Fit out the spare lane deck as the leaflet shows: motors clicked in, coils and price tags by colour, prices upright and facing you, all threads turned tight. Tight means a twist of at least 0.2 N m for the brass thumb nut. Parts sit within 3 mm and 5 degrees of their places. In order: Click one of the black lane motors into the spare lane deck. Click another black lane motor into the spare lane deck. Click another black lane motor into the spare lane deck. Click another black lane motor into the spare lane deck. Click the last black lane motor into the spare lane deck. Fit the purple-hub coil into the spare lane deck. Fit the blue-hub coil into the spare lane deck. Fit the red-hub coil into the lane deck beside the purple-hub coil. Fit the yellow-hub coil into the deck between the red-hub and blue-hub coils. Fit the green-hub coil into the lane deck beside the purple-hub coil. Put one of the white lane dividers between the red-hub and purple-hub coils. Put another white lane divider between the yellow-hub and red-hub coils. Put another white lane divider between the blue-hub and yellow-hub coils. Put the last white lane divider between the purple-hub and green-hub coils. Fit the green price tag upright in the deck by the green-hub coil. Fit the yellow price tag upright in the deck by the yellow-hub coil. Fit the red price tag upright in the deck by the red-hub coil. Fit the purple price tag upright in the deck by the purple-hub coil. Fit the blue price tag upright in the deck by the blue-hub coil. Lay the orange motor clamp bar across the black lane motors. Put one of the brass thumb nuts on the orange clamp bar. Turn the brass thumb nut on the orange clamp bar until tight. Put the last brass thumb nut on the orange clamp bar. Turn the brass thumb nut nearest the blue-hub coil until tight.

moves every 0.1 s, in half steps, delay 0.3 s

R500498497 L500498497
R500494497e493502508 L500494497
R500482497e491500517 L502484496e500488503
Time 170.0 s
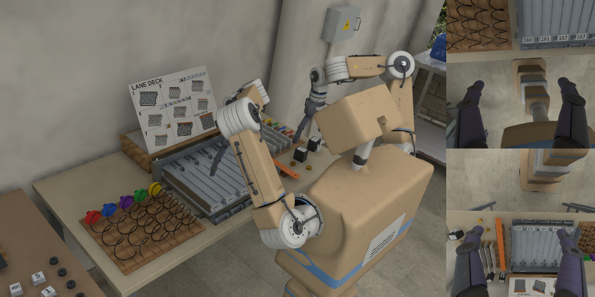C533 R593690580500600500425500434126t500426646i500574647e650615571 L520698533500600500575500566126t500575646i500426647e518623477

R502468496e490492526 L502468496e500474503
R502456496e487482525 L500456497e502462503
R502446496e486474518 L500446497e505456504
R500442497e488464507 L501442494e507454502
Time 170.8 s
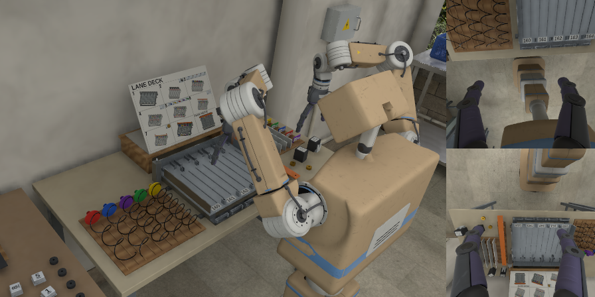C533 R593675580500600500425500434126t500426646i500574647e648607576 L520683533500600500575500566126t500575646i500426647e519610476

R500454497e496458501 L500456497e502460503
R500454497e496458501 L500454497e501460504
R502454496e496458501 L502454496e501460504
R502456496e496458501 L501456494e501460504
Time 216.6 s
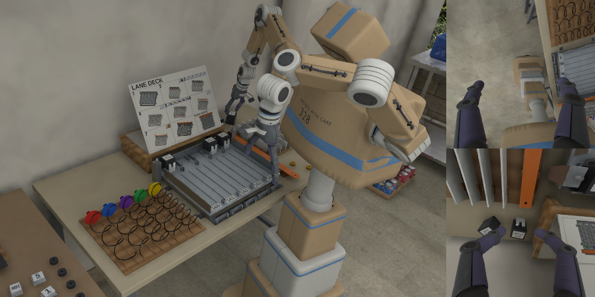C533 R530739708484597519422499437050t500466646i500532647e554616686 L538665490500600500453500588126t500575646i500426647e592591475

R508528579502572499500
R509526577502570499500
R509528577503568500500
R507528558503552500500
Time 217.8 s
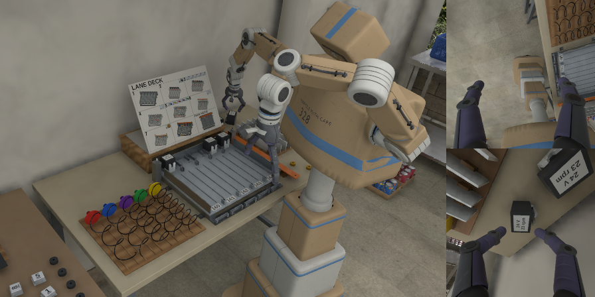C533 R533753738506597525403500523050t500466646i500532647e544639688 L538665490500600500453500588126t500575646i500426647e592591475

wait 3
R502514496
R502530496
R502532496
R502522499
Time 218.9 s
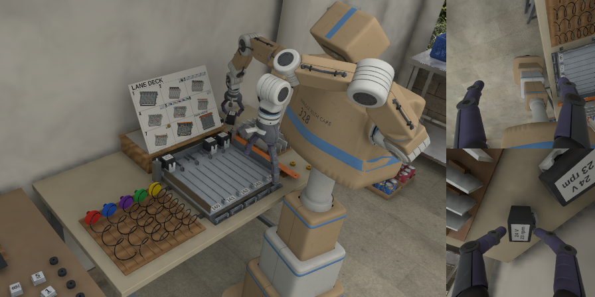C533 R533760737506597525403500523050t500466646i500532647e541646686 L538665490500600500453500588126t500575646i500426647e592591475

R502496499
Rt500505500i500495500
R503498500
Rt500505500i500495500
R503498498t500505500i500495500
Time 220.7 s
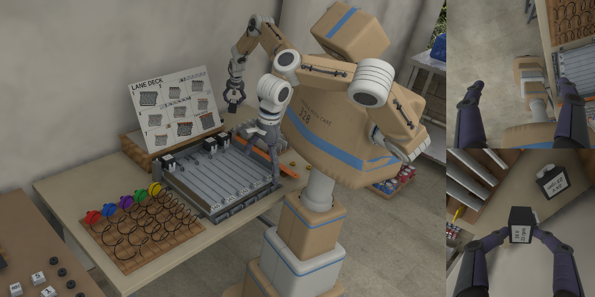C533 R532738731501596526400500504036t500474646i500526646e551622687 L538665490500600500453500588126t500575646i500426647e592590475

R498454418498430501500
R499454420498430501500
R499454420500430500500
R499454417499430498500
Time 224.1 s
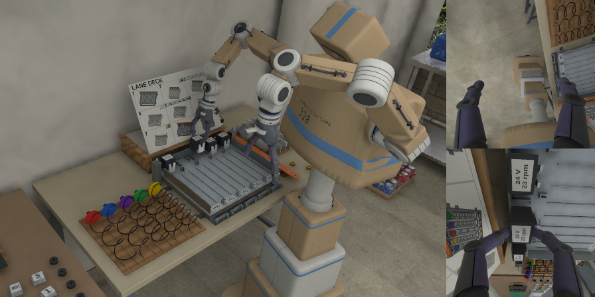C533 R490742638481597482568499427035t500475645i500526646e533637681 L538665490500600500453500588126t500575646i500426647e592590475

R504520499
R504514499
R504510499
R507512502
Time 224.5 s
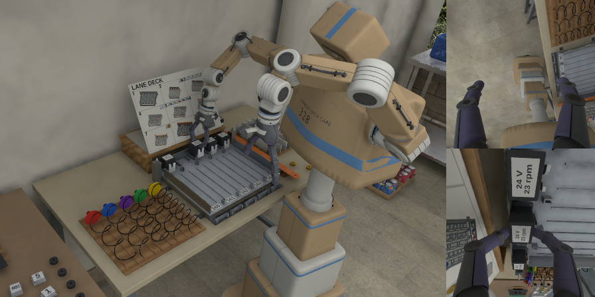C533 R490748638482597482568499427035t500475645i500526646e535648682 L538665490500600500453500588126t500575646i500426647e592590475

R508518504
R509526505
R508522504
R507516502
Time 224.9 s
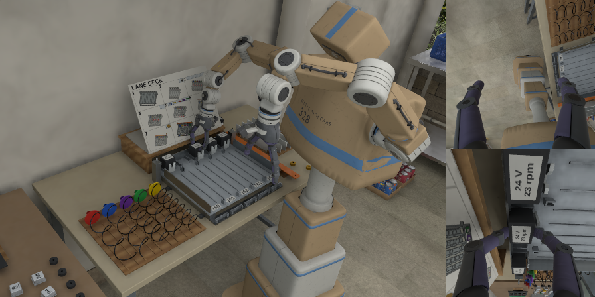C533 R490750638481596482568500427035t500475645i500526646e536651683 L538665490500600500453500588126t500575646i500426647e592590475

R506502501
R504490499
R504488499
hold
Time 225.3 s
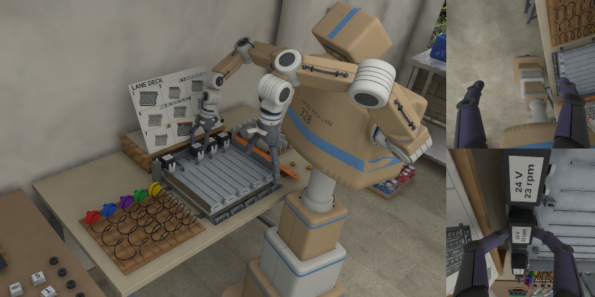C533 R490750638481596482568500427035t500475644i500526645e536651683 L538665490500600500453500588126t500575646i500426647e591591475

hold
hold
R503494498500500500500t500528488i500459480
R502492499t500510497i500484496
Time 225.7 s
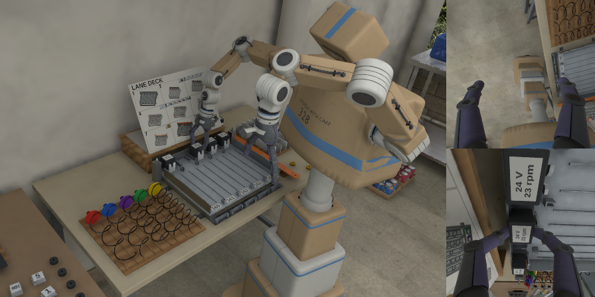C533 R490750639482597482568499426035t500475645i500526646e536649682 L537665491500600500453501588126t500575646i500426647e592590475

R503474500t500499500i500501500
R503452500t500497500i500503500
R507432502t500496499i500504499
R519428515502500499500t500495500
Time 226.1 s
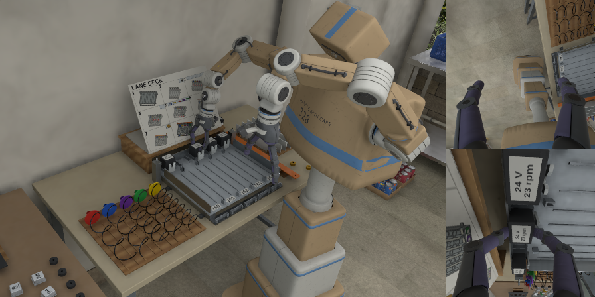C533 R490750638482597482568499426037t500474645i500527646e535648682 L538665491500600500453500588126t500575646i500426647e592590475

R536440543504502495500t500496501i500504501
R552452571505506494500t500497501
R567462590507508492500
R574464599507508492500t500498501
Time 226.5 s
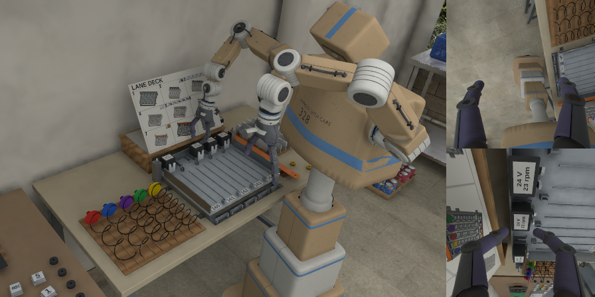C533 R492737640482597483568500426045t500470645i500531646e532624678 L538665490500600500453500588126t500575646i500426647e592590475

R579466603507506492500
R581470599507506492500
R580472597507506489500
R580478597507508489500
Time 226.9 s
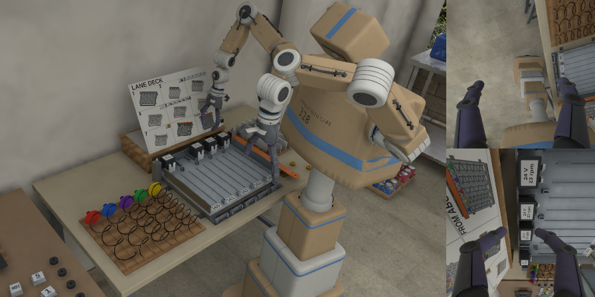C533 R507729662486598488563500423050t500466646i500533647e539608676 L538665491500600500453500588126t500575646i500426647e592590475

R568498589507506492500e512496503
R558518584505506494500e500520513
R531538590505504494500
R509550599505504494500
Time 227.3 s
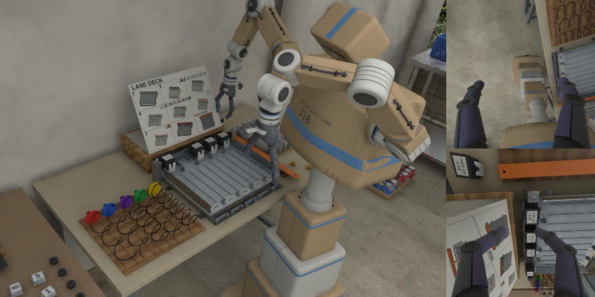C533 R521725679491599493560500420050t500466646i500533647e546602675 L538665490500600500453500588126t500575646i500426647e592591475

R480560601506504495500
R461566596506504495500
R451568591506506495500
R452564585506506495500
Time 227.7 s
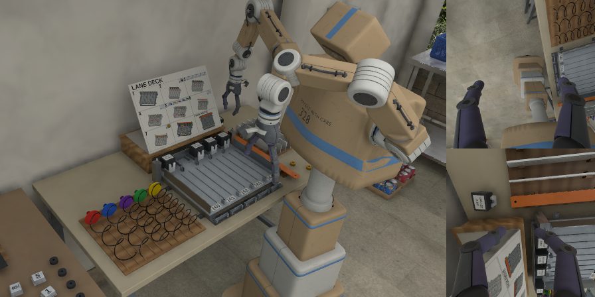C533 R526734698496600495557499418050t500466646i500533647e543614681 L538665491500600500453500588126t500575646i500426647e592591475

R463554564505504496500
R476544541504504499500
R489522519
R499506506
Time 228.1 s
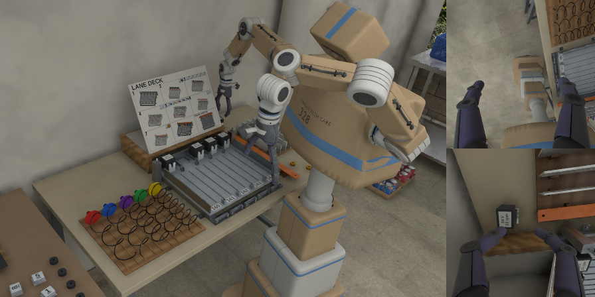C533 R515749718500600498555498416050t500466646i500533647e539636685 L537665491500600500453500588126t500575646i500426647e592591475

R502496499503500500500
R503498498
hold
R504500499
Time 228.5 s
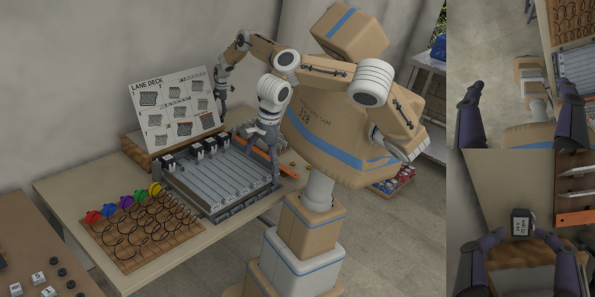C533 R514753721500600499554500416050t500466646i500533647e539641685 L538665490500600500453500588126t500575646i500426647e592590475

R503512498
R503528498500498500500
R503530500
R503522500
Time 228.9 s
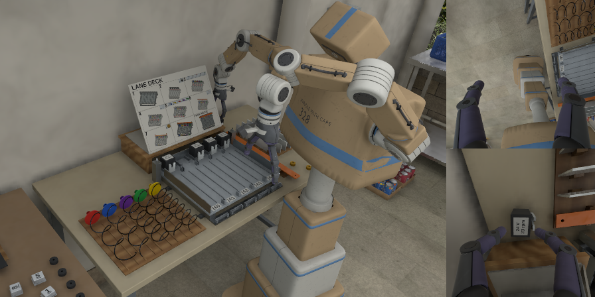C533 R514754721500600500554500416050t500466646i500533647e539643685 L538665490500600500453500588126t500575646i500426647e592590475

R504510499
hold
hold
hold
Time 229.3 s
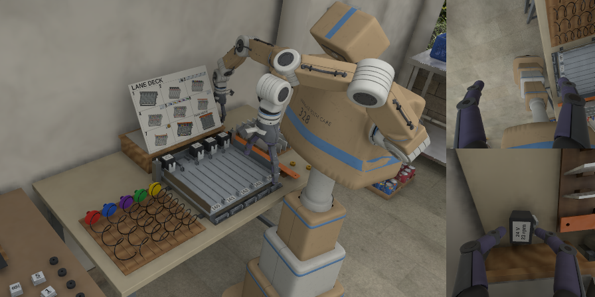C533 R513759721500600500555500416050t500466646i500533647e539649684 L538665491500600500453500588126t500575646i500426647e592591475

Rt500506500i500494500
R502498499
Rt500506500
R503498498t500506500i500498500
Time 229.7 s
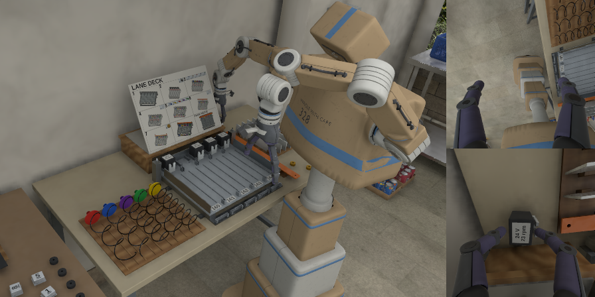C533 R514760721500600500555500416048t500467646i500532647e539649684 L538665490500600500453500588126t500575646i500426647e592591475

Rt500502499i500498499
R504492499t500508497i500487496
R504476499t500515495i500475492
R504452499t500520493i500469488
R505422496
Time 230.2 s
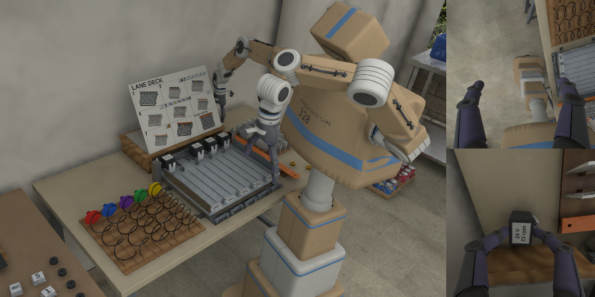C533 R513760721500600500555500416039t500473646i500528647e539649684 L538665490500600500453500588126t500575646i500426647e592591475

R507398492t500520493i500471489
R519390475
R530390457
R540388441
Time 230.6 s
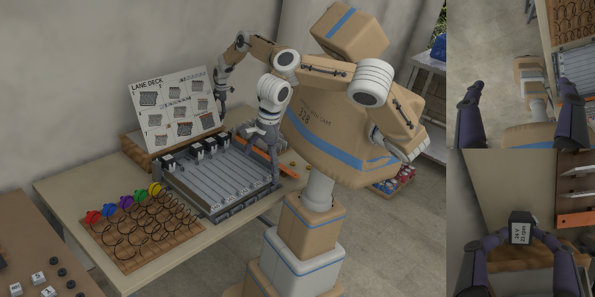C533 R513749721500600500555500416036t500473646i500526646e539634684 L538665491500600500453500588126t500575646i500426647e592590475

R543388434
R544390433
R543396434
R535416447
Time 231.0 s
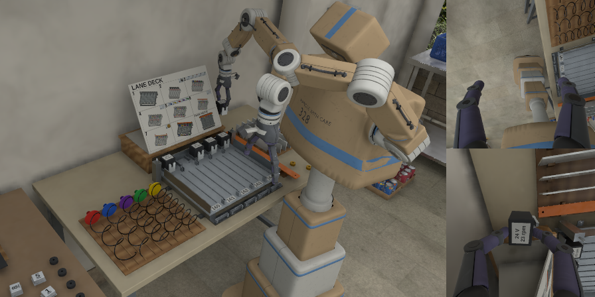C533 R519727712500600501555501416036t500474646i500526646e543609679 L538665490501600500453500588126t500575646i500426647e592590475

R525442463
R514468482
hold
hold
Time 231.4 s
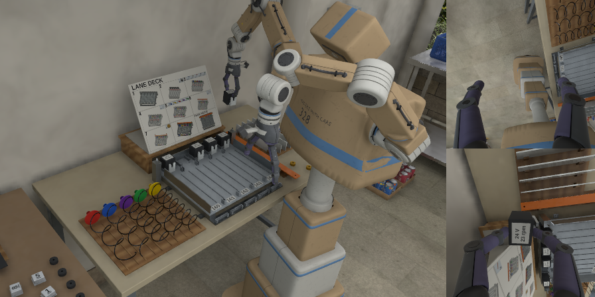C533 R526709700500600501555501416036t500474646i500526646e550592669 L538665490500600500453500588126t500575646i500426647e592591475

R503496498
hold
R503494498 L506496498
R503486500e506494508 L504488499e496492505
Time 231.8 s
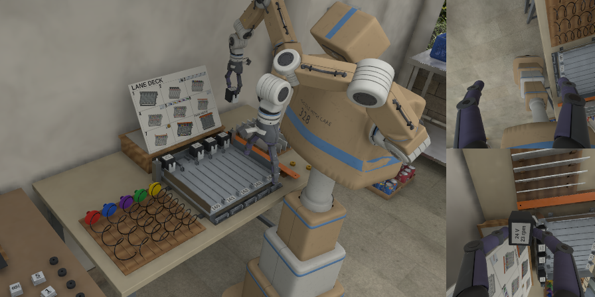C533 R527706699500600500555500416036t500474646i500526646e551591668 L538665491500600500453500588126t500575646i500426647e592591475

R503470500e515480513 L504472499e495476504
R503454500e519464515 L504456499e496462505
R504444499e519458511 L504446499e498456507
R504442499e517458509 L503444498e497454510
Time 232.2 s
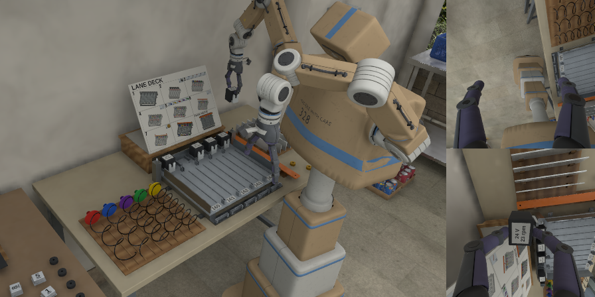C533 R527704698500600500555500416036t500474646i500526646e553589669 L538663490500600500453500588126t500575646i500426647e592588475

R503448498e515460509 L504450499e496456508
R502458499e508468514 L504460499e494462502
R503472500e505478516 L503474500e492472496
Re503492513
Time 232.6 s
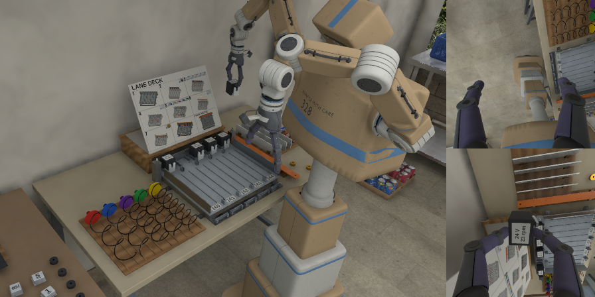C533 R527694699500600500555500416036t500474646i500526646e557580671 L538653490500600500453500588126t500575646i500426647e592579476

hold
hold
L506496498
hold
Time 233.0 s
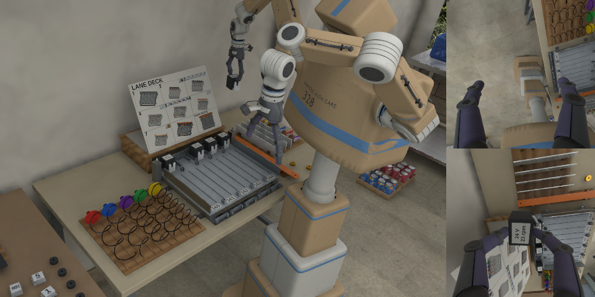C533 R527690699500600500555500416036t500474646i500526646e558577673 L537649491500600500453500588126t500575646i500426647e591575475

B501501500
B505502498
R503496498 B511504495
B517507492
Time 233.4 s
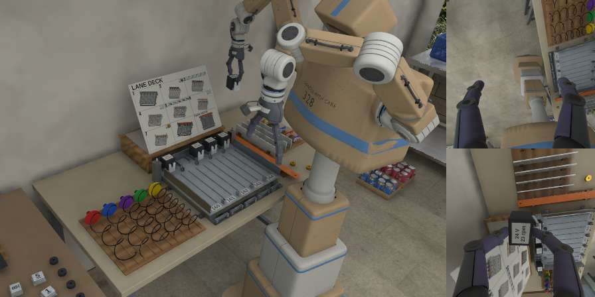C533 R527690699500600500555500416036t500474646i500526646e558577673 L538649490500600500453500588126t500575646i500426647e591575474

B523510490
B528512487
B534513485
B538515483
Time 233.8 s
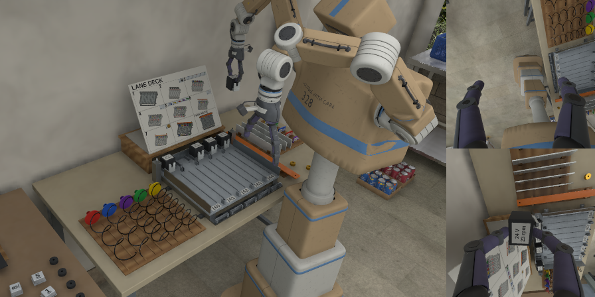C533 R526690695500600500553500415036t500474646i500526646e556577669 L532649487500600500455500589126t500575646i500426647e585575470

B541517481
B545518479
B548519478
B549519478
